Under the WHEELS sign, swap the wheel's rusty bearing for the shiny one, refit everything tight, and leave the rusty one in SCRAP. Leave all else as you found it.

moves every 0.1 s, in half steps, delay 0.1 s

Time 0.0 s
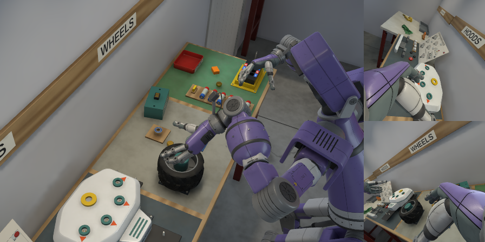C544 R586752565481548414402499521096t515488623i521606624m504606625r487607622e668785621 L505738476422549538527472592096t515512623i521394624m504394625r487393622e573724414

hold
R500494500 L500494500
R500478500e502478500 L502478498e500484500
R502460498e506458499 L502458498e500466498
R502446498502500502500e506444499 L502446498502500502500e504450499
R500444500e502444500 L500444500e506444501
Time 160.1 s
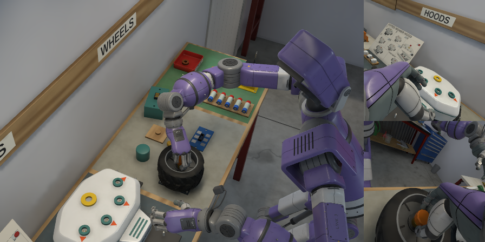C544 R517793502500600500538500408037t515521624i524573625m506573625r490540566e560745570 L504761430464557574590500544053t515487624i521419625m504419625r487419622e611750377

hold
hold
Rt500502500i500499500m500498500
R500502500500502500500t500505500i500496500m500495500
Rm500495500
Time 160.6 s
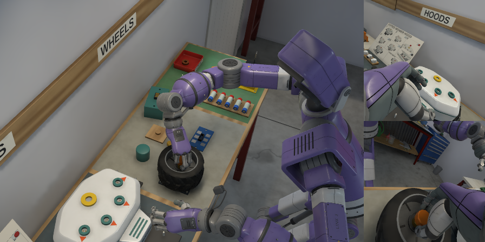C544 R517793502500600501538501408035t515522624i524572625m506572625r490540566e560745570 L504761430464557574590500544053t515487624i521419625m504419625r487419622e611750377

R500500502500502500500t500499500i500496500m500495500
R500500500500502500500t500499500i500496500m500495500
R500500500500504500500m500499500
R500500502500508500500i500496500
R498500502500516500500t501508498i499498499m500495498
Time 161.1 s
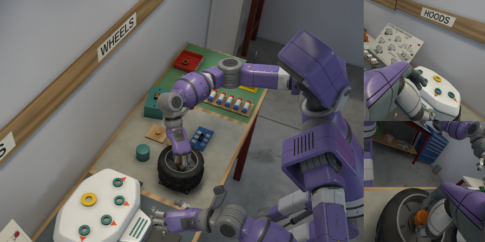C544 R517793502500600501535501407030t515522625i524567625m506567626r490540566e560745571 L504761430464557574590500544053t515487624i521419625m504419625r487419622e611750377

R498500502500536500500t502520495i498492498m500489496r500500498
R500500502500558502500t503529491i498487496m499484494r500500497
R500500502500578502500t503529490i498486495r500500497e524486564
R500500502500592500500t503531489i498484495m499483493r500500497
R500500500500598500500r500500497
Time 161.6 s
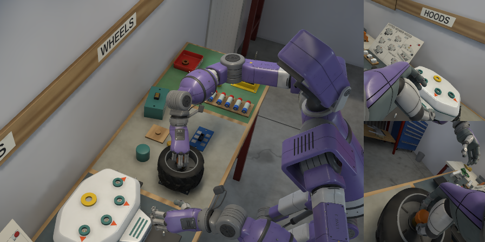C544 R517793502500600501491501400025t515526624i524566625m505566625r490540563e565743583 L504761430464557574590500544053t515487624i521419625m504419625r487419622e611750377

R500500500500596502500r500500497e516480532
R500500500498592502500r500500497
R500500502498594502500
R500500502500598500500t504531488r500501498
R500500500500604500500
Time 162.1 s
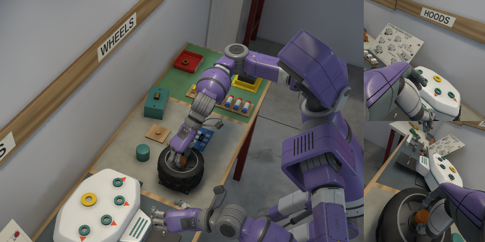C544 R517793502500600501425500434024t514526624i525566625m505566625r490541558e566741587 L504761430464557574590500544053t515487624i521419625m504419625r487419622e611750377

R500500500500610500500
R500500500500610502500r500501499e468510421
R498500500500612502500
R500500500502610500500e472504404
R500500500502602500500r499501499e476482408
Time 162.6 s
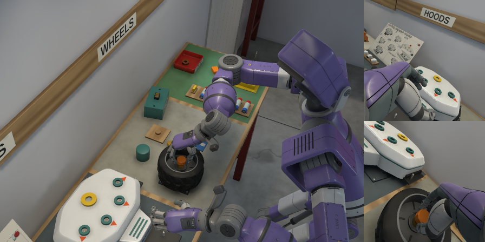C544 R517793502500600500405500531024t515526624i525566625m505565625r490542557e558745566 L504761430464557574590500544053t515487624i521419625m504419625r487419622e611750377

R500500500502562500500
hold
Rt503527491i497486496m501485494
Rt502521493i497489496m501488495
R500500502500504500500t503526491i497486495m500486494e498488498
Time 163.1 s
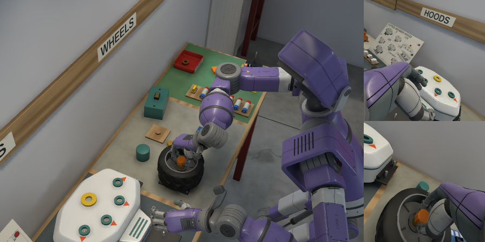C544 R517793502500600501423499564024t514526624i525566625m506566625r489543556e557742558 L504761430464557574590500544053t515487624i521419625m504419625r487419622e611750377

R500500500500518500500t502521493i498489496m499488495e496476487
R500500500500530500500e493468473
R500500500500538500500e494472467
R502500500500540500500t504524493i498489497
R502500502500540500500t505527491i498487496m500486494
